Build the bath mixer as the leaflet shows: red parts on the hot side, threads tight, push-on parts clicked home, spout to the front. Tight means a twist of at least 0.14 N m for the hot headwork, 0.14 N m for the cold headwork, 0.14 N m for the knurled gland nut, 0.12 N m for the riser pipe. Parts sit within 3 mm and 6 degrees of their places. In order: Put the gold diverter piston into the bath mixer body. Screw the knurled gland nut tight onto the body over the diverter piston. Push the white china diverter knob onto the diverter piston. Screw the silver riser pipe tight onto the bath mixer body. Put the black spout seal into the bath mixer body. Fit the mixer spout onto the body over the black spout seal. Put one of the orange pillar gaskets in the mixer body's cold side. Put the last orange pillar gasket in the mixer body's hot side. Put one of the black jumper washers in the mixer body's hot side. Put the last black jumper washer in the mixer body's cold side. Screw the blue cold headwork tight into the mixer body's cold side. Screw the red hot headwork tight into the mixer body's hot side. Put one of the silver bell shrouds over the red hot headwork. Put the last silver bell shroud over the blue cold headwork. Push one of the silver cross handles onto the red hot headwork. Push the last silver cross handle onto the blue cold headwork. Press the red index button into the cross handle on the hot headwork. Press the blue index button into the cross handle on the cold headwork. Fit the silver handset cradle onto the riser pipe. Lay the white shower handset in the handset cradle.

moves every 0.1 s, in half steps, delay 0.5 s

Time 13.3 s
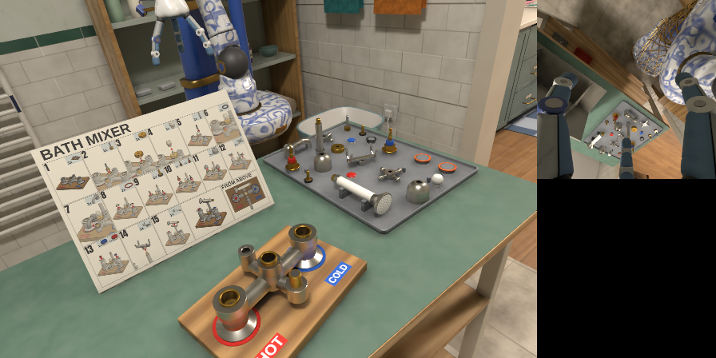C531 R434542496500600501572499570142t500418647i571541647m429541647e439487576

hold
R500496500
R500484500e500484500
R500468500e500466500
R500456500e500456500
R500448500e502456498
R500448500e502458498
R500456500e500460500
R500462500e500460500
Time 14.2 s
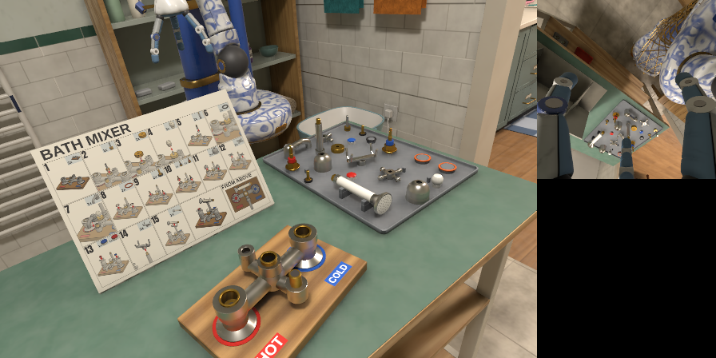C531 R434540496500600501572499570142t500418647i571541647m429541647e439486576

R500460500e500460500
R500460500e500460500
R500460500e500460500
R500462500e500460500
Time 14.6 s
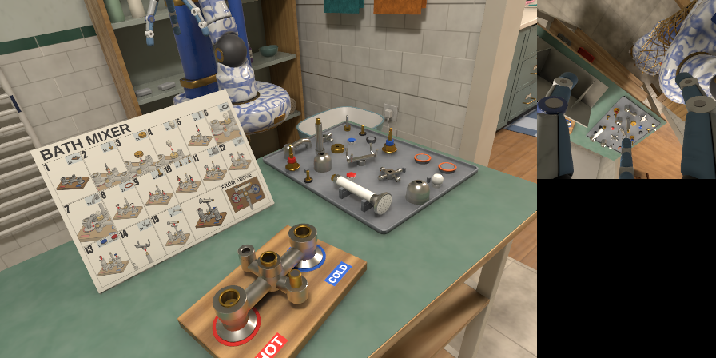C531 R434529496500600501572499570142t500418647i571541647m429541647e439477576

R500466500e500458500
R500478500e498464500
hold
hold
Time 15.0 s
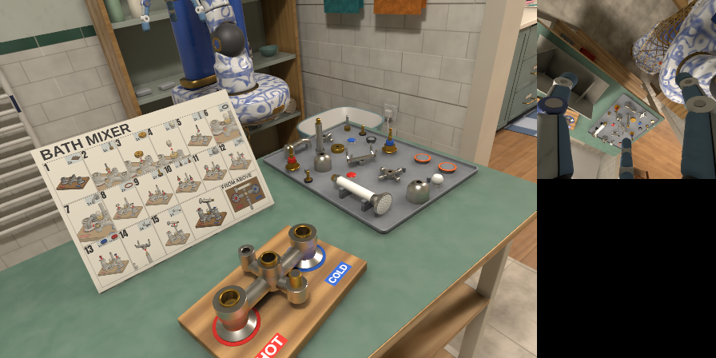C531 R434520496500600501572499570142t500418647i571541647m429541647e439468576

hold
hold
hold
B501497499
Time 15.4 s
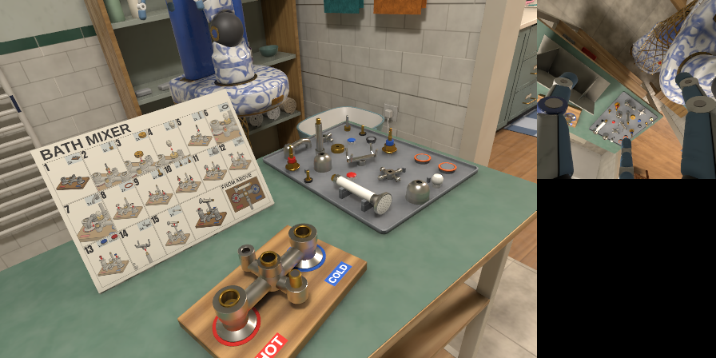C531 R434514496500600501572499570142t500418647i571541647m429541647e439459576

B502491497
B504483495
R497500496 B506474493
B508466491
B510459489
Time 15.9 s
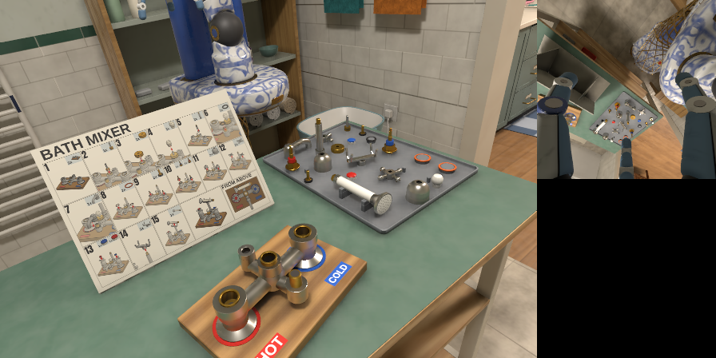C531 R434514496500600501572499570142t500418647i571541647m429541647e439459576

B512453487
B513448486
B513444485
B514441484
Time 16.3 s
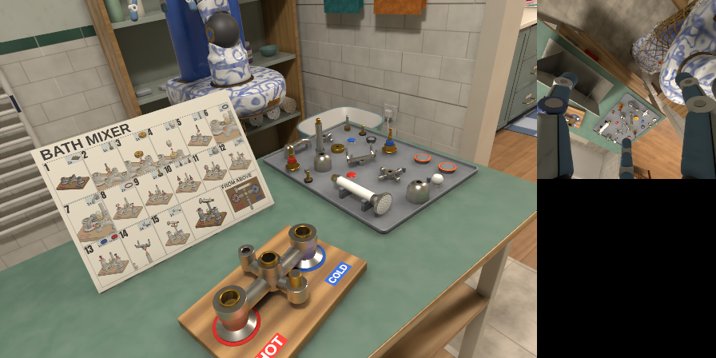C531 R429514490500600501573500569142t500418647i571541647m429541647e435459570

B515438483
B514439483
B514440484
B514442485
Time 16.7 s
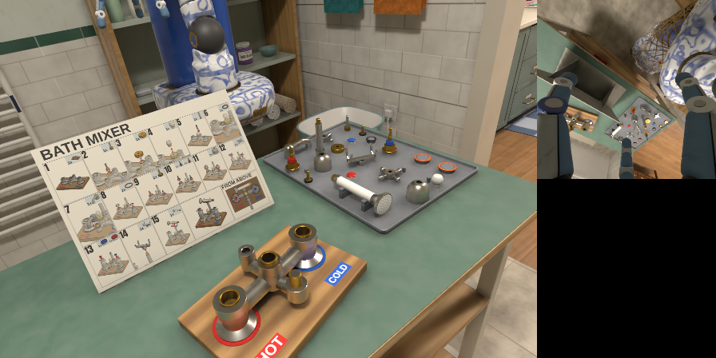C531 R415514473500600501575499566142t500418647i571541647m429541647e424459553

B513445485
B512449486
B511455488
B509461489
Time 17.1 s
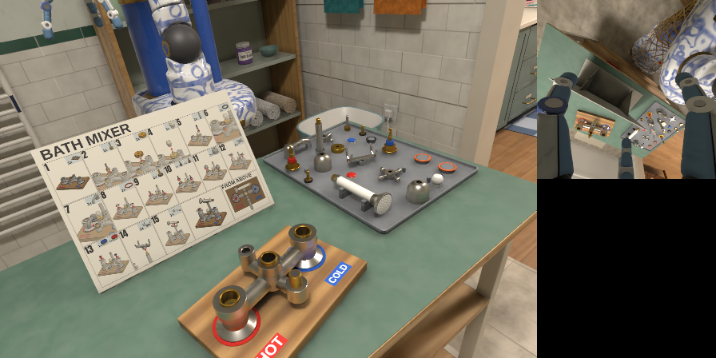C531 R395514452500600501578499562142t500418647i571541647m429541647e408459532

B507469491
B506476494
B504485496
B502493498
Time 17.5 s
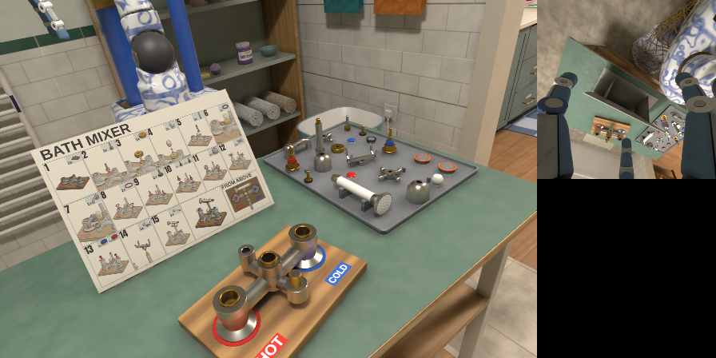C531 R376514434500600501581499559142t500418647i571541647m429541647e393459513

hold
hold
hold
hold
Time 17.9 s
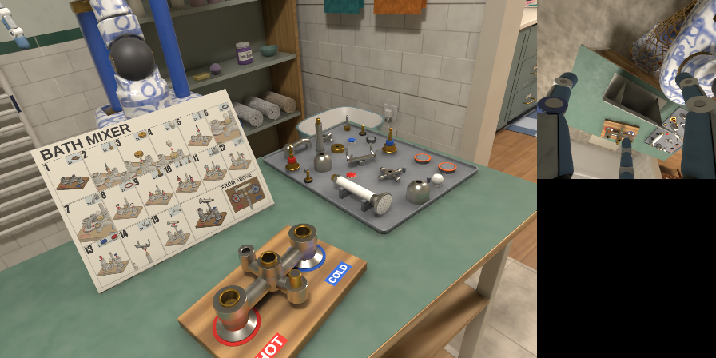C531 R365514424500600501583499556142t500418647i571541647m429541647e384459502

hold
R523510514t500502500i498499500m502499500
R547522529t500508500i493496500m507496500
R571534545t500512500i490494500m510494500
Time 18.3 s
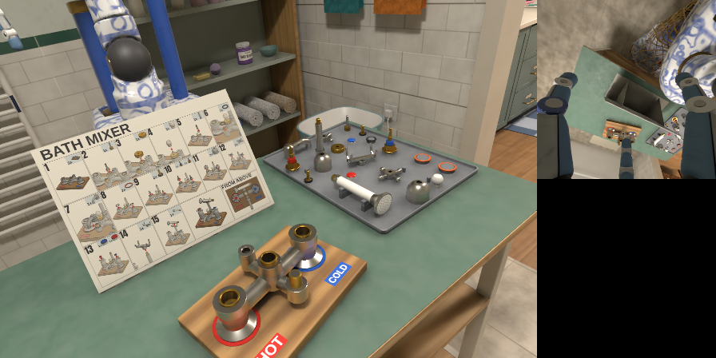C531 R364514423500600501583499556142t500418647i571541647m429541647e382459501

R589540553t500511500i490495500m510495500
R598544557t500508500i491495500m509495500
R600546561t500506500i491495500m509495500
R599546561t500505500i491494500m509495500
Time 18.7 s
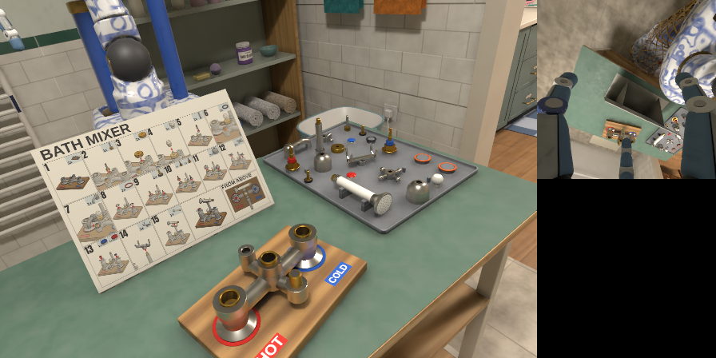C531 R365515424500600501583499556142t500418647i570541647m430541647e382459503

R599548561t500505500i491495500m509495500
R600548561t500507500i491495500m509495500
R600546559t500508500i490495500m509494500
R600546559t500508500i490494500m509494500e500504510
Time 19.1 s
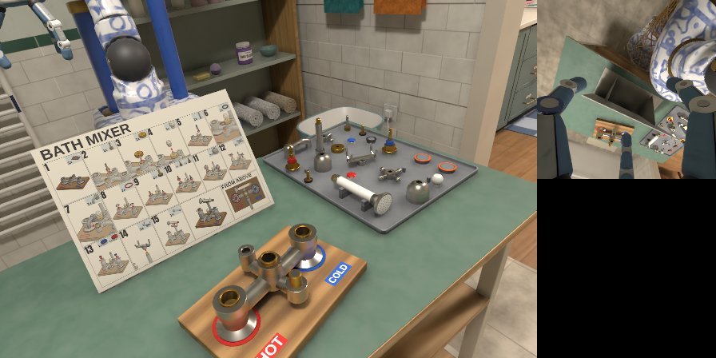C531 R383524435499600500583501556120t500432647i559534647m441534647e378464515

R599546561t500508500i490494500m510494500e505500503
R601546563t500508500i490494500m510494500e507494492
R600546561t500508500i489494500m511494500e510486480
R600546559t500509500i489494500m511494500e518478470
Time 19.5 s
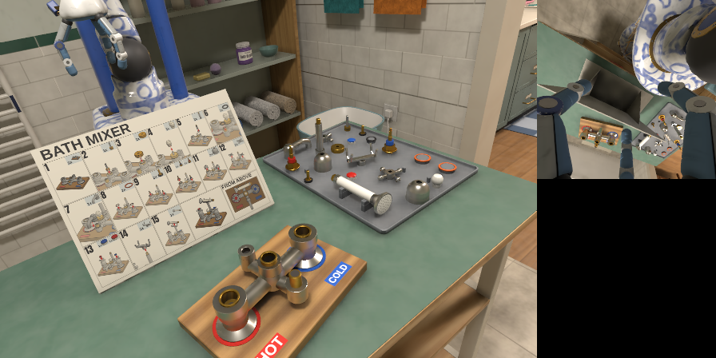C531 R404534448498600500583502556100t500438647i548528647m452528647e376468523

R600546561503500493500t500512500i489493500m511494500e531474461
R600546561t500512500i489493500m511494500e543472452
R602546560t500513499i495497499m507496499e555470442
R604548558t500513499i494497499m506497499e571470428
